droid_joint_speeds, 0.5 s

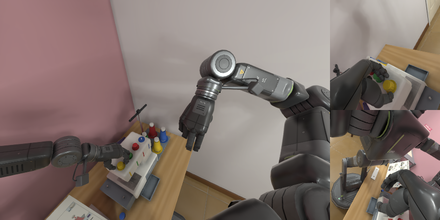R joints 96 64 -72 126 -40 90 120, 232 -189 483, 0 0 -100, -64 77 0, 34, tips 15 22 125, 23 71 126, 7 71 125, -10 40 66, -21 39 59. L joints 107 45 -129 122 86 -24 1, 353 89 272, 0 0 -100, -28 96 0, 37, tips 15 -21 124, 24 -72 125, 6 -73 126, -10 -40 66, -21 -40 59. Torso joints 398. Base. Camera 72 -29 780, 72 -26 -64, -33 -94 0

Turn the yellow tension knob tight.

[0.00, 0.00, 0.00, 0.00, 0.00, 0.00, 0.00, 0.65, 0.000, 0.000, 0.000, 0.000, 0.000, 0.000, 0.000, 0.000, 0.000, 0.000, 0.000, 0.000, 0.000, 0.000, 0.000, -0.14, 0.05, 0.15, -0.04, 0.13, -0.10, -0.29, 0.77, -0.001, -0.018, -0.002, -0.002, 0.020, -0.002, 0.000, 0.021, -0.002, 0.000, 0.000, 0.000, 0.000, 0.000, 0.000, -0.002, 0.000, 0.000, 0.000]
